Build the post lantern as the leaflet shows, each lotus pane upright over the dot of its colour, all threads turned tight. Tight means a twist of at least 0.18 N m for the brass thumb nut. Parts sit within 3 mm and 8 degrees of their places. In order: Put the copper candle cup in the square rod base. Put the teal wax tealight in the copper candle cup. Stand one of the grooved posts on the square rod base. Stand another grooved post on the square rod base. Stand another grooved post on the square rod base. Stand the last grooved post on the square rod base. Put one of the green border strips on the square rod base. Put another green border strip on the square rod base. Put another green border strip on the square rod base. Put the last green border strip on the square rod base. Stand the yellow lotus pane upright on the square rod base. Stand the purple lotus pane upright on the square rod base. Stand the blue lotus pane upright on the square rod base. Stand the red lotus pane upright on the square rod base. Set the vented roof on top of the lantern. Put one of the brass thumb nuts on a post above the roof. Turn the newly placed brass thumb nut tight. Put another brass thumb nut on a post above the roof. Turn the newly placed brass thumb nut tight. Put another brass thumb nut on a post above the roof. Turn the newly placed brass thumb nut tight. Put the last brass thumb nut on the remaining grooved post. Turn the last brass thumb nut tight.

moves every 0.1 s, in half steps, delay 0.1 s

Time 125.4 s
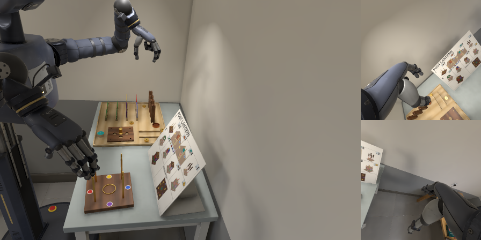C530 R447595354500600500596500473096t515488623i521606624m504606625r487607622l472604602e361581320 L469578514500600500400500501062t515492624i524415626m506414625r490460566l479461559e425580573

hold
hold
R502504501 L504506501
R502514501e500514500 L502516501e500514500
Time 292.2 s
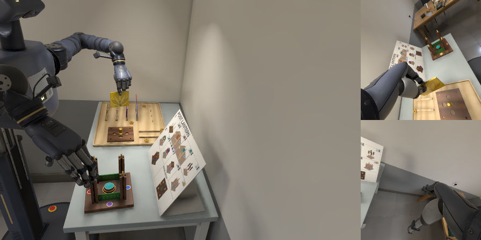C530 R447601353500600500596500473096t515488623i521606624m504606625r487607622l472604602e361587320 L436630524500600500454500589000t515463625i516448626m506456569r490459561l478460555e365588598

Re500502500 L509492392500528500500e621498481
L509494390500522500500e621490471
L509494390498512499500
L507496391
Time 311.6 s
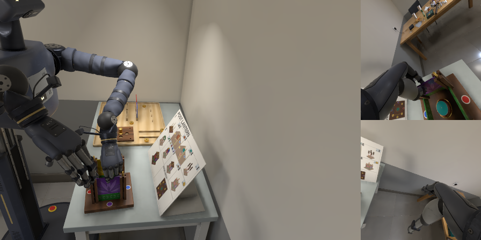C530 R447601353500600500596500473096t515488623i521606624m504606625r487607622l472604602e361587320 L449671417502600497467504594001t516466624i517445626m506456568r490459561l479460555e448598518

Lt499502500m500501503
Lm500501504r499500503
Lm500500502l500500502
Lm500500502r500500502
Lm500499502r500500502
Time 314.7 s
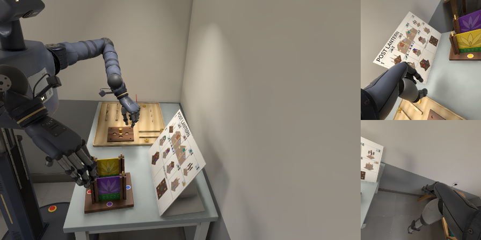C530 R447601353500600500596500473096t515488623i521606624m504606625r487607622l472604602e361587320 L453662507501600499414502550010t515471624i515436626m506456574r490460566l478461559e403590589

L498512606500472500500
L497510606501474502500
L497510606502474501500
L497510606502474501500
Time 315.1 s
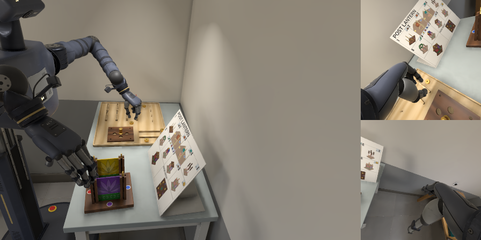C530 R447601353500600500596500473096t515488623i521606624m504606625r487607622l472604602e361587320 L452664530501600500405501532010t515471624i515436626m506456574r490460566l478461559e382591596

L497510606500474500500
L495510607500476500500
L495510607500476500500e435506498
Re500498500 L495510607501476502500e443508496
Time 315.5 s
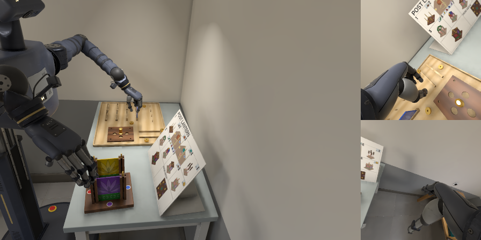C530 R447601353500600500596500473096t515488623i521606624m504606625r487607622l472604602e361587320 L451667553500600500401500513010t515471624i515436626m506456574r490460566l478461559e365591598

L494510605501476502500
L492512605500476500500
L490518606500478500500
L491516601502480499500
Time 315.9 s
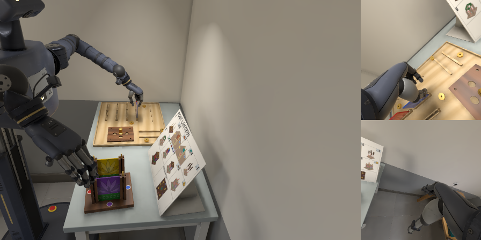C530 R447601353500600500596500473096t515488623i521606624m504606625r487607622l472604602e361587320 L449669576500600499400500495010t515471624i515436626m506456574r490460566l478461559e354592597

L492518589502482501500e487502497
L494522572500486500500e496504499
L496522549500490500500e500502500
L496520526
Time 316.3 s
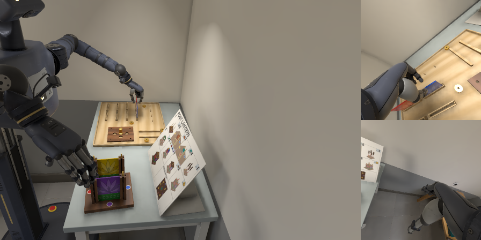C530 R447601353500600500596500473096t515488623i521606624m504606625r487607622l472604602e361587320 L448674594500600499401500483010t515471624i515436626m506456574r490460566l478461559e351592597

L501510510502498499500
L499504502
hold
hold
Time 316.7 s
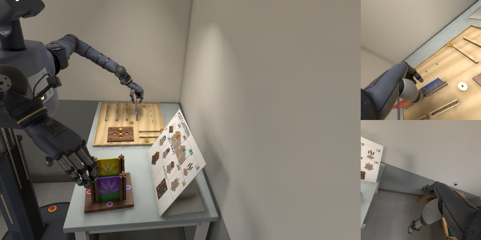C530 R447601353500600500596500473096t515488623i521606624m504606625r487607622l472604602e361587320 L448676596500600500402500482010t515471624i515436626m506456574r490460566l478461559e352592597

hold
L501512498500498500500
L501522498
L501526498
L499524498t500499500i500502500
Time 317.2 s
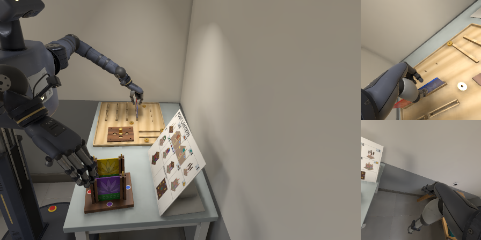C530 R447601353500600500596500473096t515488623i521606624m504606625r487607622l472604602e361587320 L448678596500600500402500481010t515471624i515436626m506456574r490460566l478461559e353592597

L499520498t501495499i501506498m500500499r500500499
L500514500t500497500i500502500m500501500r500500501
L500508500t501496499i501505499m500500499r500500499l501500500
Lt500498499m500500497r500499498l501500498
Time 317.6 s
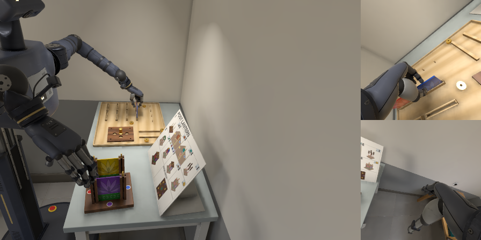C530 R447601353500600500596500473096t515488623i521606624m504606625r487607622l472604602e361587320 L448683596500600500402500481005t515468624i516440625m506456574r490460565l478461559e356592597

Lt500500501i500499500m500500501r500500501l501500501
Lt500499501i500502501m500500501r500500501l500500501
Lt500498501i500502501
Lt500495500i501505500
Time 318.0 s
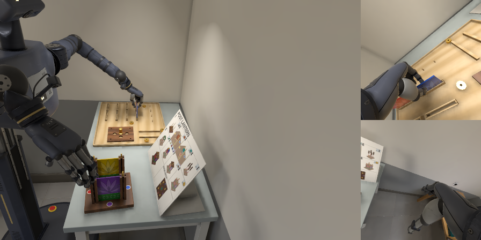C530 R447601353500600500596500473096t515488623i521606624m504606625r487607622l472604602e361587320 L448683596500600500402500481003t515467624i516441625m507457574r490460566l479461559e356592597

Lt500495500i501506500
Lt500495500i501506500
Lt499495500
Lt500496498i500505498l500500499
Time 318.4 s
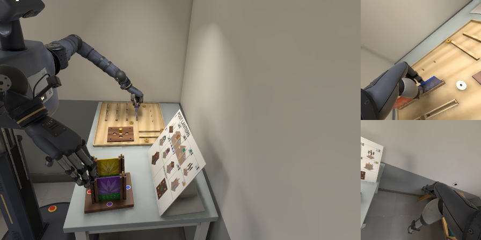C530 R447601353500600500596500473096t515488623i521606624m504606625r487607622l472604602e361587320 L448683596500600500402500481000t515462625i517446626m507456574r490460566l479461560e356592597

Lt500495498m500500497r500500497l500500498
Ll501500497
Lm500500497r500500497
Lm500500497r500499498l501499498
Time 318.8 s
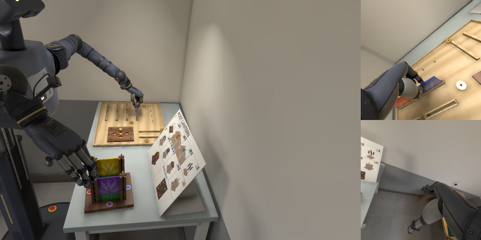C530 R447601353500600500596500473096t515488623i521606624m504606625r487607622l472604602e361587320 L448683596500600500402500481000t515462625i516446626m507456572r490460564l479461558e356592597

hold
hold
L500476500
L499452498
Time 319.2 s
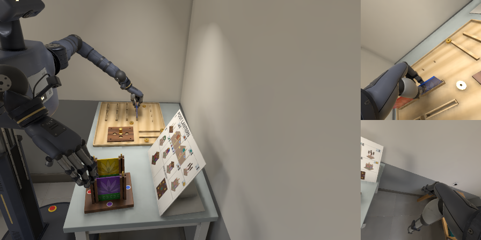C530 R447601353500600500596500473096t515488623i521606624m504606625r487607622l472604602e361587320 L448683596500600500402500481000t515462625i516446626m507456569r490459562l479460556e356592597

L501440489
L506438476
L515442447498498501500
L521448420e508510500
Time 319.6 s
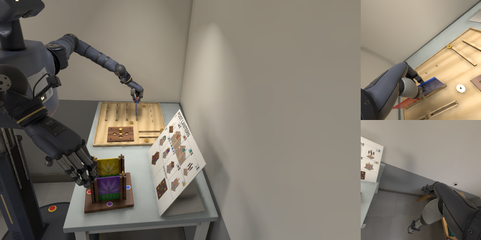C530 R447601353500600500596500473096t515488623i521606624m504606625r487607622l472604602e361587320 L448671593500600500402500481000t515462624i516446626m507456569r490459562l479460556e351592597

L523458405
L522464401
L521470397500498500500
L521472397
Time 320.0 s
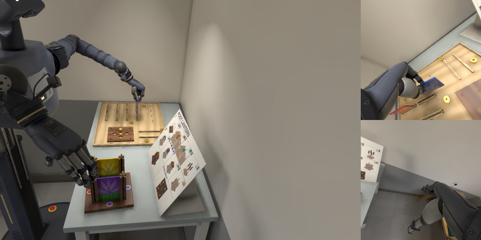C530 R447601353500600500596500473096t515488623i521606624m504606625r487607622l472604602e361587320 L453662574500600500402500480000t515462624i516446626m507456569r490459562l479460556e356592597

L521474397
L519476396
L516478395500498500500
L516478395
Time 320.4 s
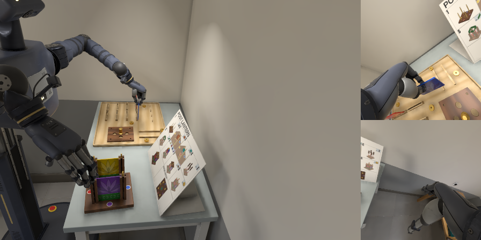C530 R447601353500600500596500473096t515488623i521606624m504606625r487607622l472604602e361587320 L457656552500600500402500479000t515462624i516446626m507456569r490459562l479460556e372590598

L514478395e609482474
L512480396e612478463
L512480394501498502500
L510478394
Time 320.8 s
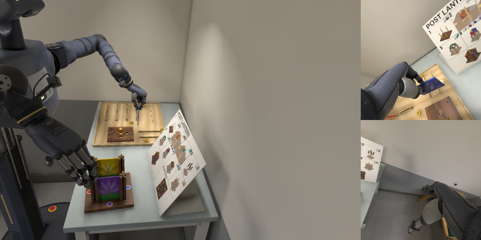C530 R447601353500600500596500473096t515488623i521606624m504606625r487607622l472604602e361587320 L460651529500600500402500478000t515462624i516446626m507456569r490459562l479460556e395587592

L507480393498498501500
L506482395e600482424
L504480396e595478411
L502478394500498500500e588482403
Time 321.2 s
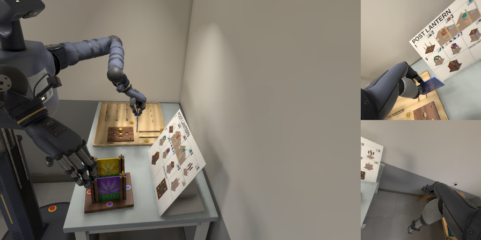C530 R447601353500600500596500473096t515488623i521606624m504606625r487607622l472604602e361587320 L462647506500600499403499476000t515462624i516446626m507456569r490459562l479460556e419583578

L499480393e579486397
L499480393
L498480395500500500500
L495482394500498500500
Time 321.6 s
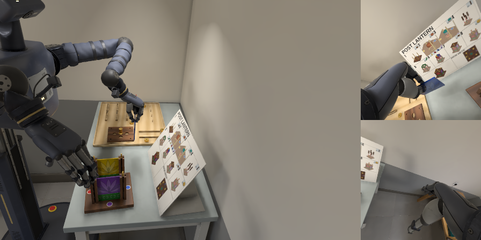C530 R447601353500600500596500473096t515488623i521606624m504606625r487607622l472604602e361587320 L463643483500600500403500475000t515462624i516446626m507456569r490459562l479460556e437580556

L493484394t502496499m500500499r500500499l500500499e540492391
L493484394e529490389
L491486395e521496389
L489490395498498501500e513500391
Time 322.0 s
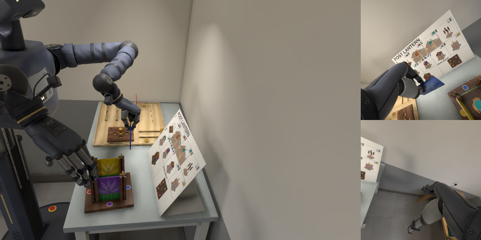C530 R447601353500600500596500473096t515488623i521606624m504606625r487607622l472604602e361587320 L462639460500600500403500474000t515462625i516446626m507456568r490459561l479460555e446578532

L490496404e505500400
L489504418
L494516444499500498500
L496526468e501534463
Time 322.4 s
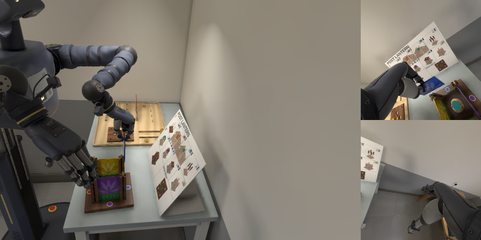C530 R447601353500600500596500473096t515488623i521606624m504606625r487607622l472604602e361587320 L459638438499600500404499473000t516462625i516446626m507456568r490459561l479460555e448579511

L499530488e502544485
L499528498e502534499
L501518502e501518502
Le500504500
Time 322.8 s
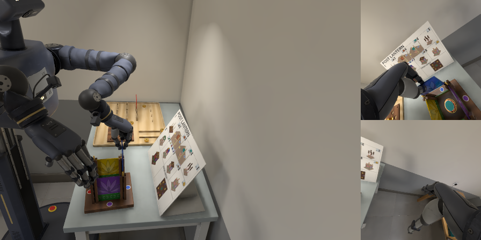C530 R447601353500600500596500473096t515488623i521606624m504606625r487607622l472604602e361587320 L459644434500600500404500473000t516462625i516446626m507456568r490459561l479460555e448586506

hold
hold
hold
hold
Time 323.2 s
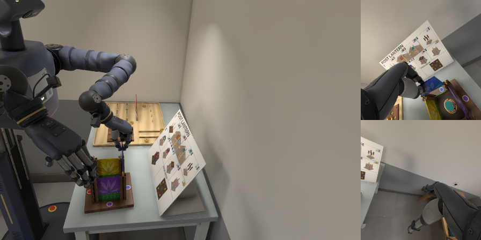C530 R447601353500600500596500473096t515488623i521606624m504606625r487607622l472604602e361587320 L459645434500600500404500473000t516462625i516446626m507456568r490459561l479460555e448586506

L498504501506498500500
L497508497513496503500
L497508497511496503500t500495498
L497508497508498500500
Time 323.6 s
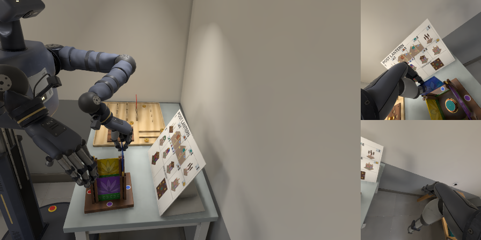C530 R447601353500600500596500473096t515488623i521606624m504606625r487607622l472604602e361587320 L459646434499600504404500472000t516462625i516446626m507456568r490459561l479460555e448586504

L499508498
L501508496
L501506496498500501500e501516498
L501506496496500501500e501522502
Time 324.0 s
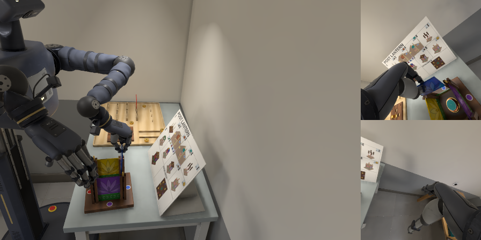C530 R447601353500600500596500473096t515488623i521606624m504606625r487607622l472604602e361587320 L459648433499600508404501471000t515461624i516446626m507456568r490459561l479460555e447587501

L500506500494500500500e503520512
Re500502500 L498508507491500498500e503524518
L498508509493500496500e503518518
L498508509493500498500
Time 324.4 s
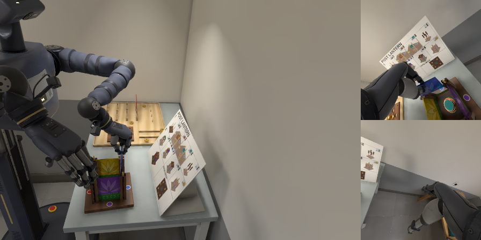C530 R447601353500600500596500473096t515488623i521606624m504606625r487607622l472604602e362588320 L458649433499600504404500471000t515461624i516446626m507456568r490459561l479460555e448592503

hold
L499502502
hold
hold
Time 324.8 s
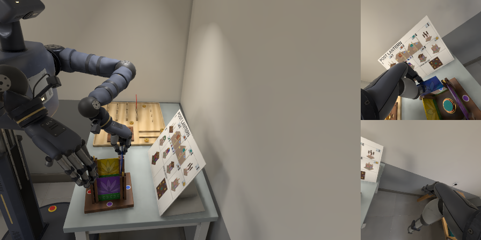C530 R447601353500600500596500473096t515488623i521606624m504606625r487607622l472604602e362588320 L458650434500600501404500471000t515461624i516446626m507456568r490459561l479460555e448593505

L499492502
L501484502
L500480500
L500480500
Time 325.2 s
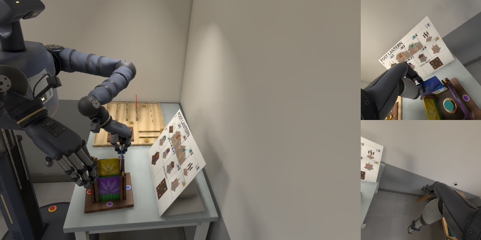C530 R447601353500600500596500473096t515488623i521606624m504606625r487607622l472604602e362588320 L458649434500600501404500471000t515461624i516446626m507456568r490459561l479460555e448593505

L500480500
L500482500
hold
L501496502
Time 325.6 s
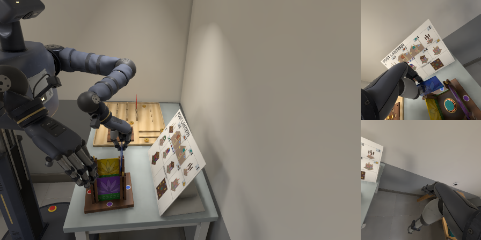C530 R447601353500600500596500473096t515488623i521606624m504606625r487607622l472604602e362588320 L458645434500600501404500471000t515461624i516446626m507456568r490459561l479460555e448591505

hold
hold
L498508501500496494500
L498516501499494488500
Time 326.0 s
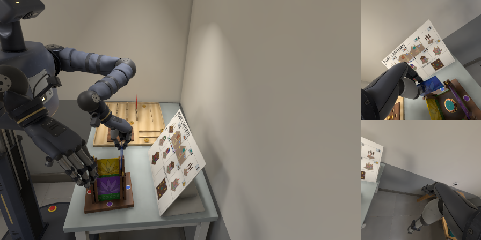C530 R447601353500600500596500473096t515488623i521606624m504606625r487607622l472604602e362588320 L458644434501600501405501470000t515461624i516446626m507456568r490459561l479460555e448590506

L496516501499494488500
L497514503500496492500
L498512501499498496500
L501512498
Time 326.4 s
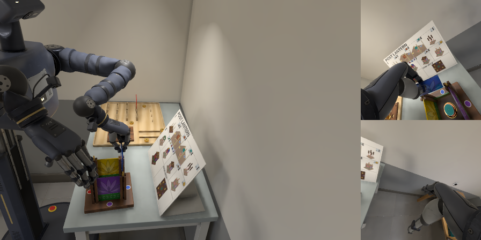C530 R447601353500600500596500473096t515488623i521606624m504606625r487607622l472604602e362588320 L458648434508600500406508467000t516461624i516446626m507456568r490459561l479460555e448592504

L501510498
L501506498498500499500
L500508500495500497500
L498510507491500498500e501522518
